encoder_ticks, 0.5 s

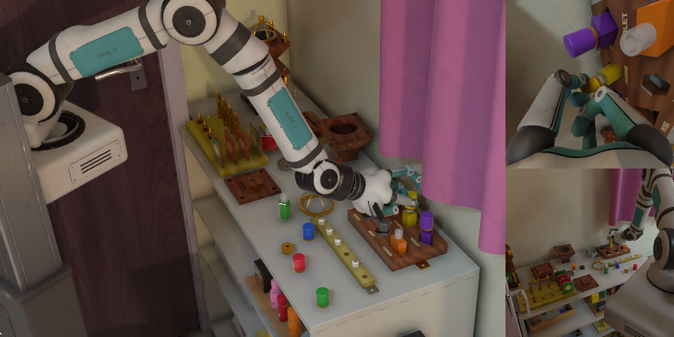R joints 53 60 95 -45 -37 -89, 572 -506 87, 77 -32 -55, 19 94 -29, 21, tips 0 -14 146, -21 7 87, -10 -14 112, -15 19 150, -39 -13 146. Torso joints 766. Base. Camera -594 -1286 1115, 57 61 -55, 69 -72 -8
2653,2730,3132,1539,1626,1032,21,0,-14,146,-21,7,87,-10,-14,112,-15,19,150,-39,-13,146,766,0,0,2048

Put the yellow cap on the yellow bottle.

2537,2711,3181,2129,1654,757,6,0,-8,143,-20,7,93,-12,-16,105,-11,11,147,-39,-13,146,766,0,0,2048
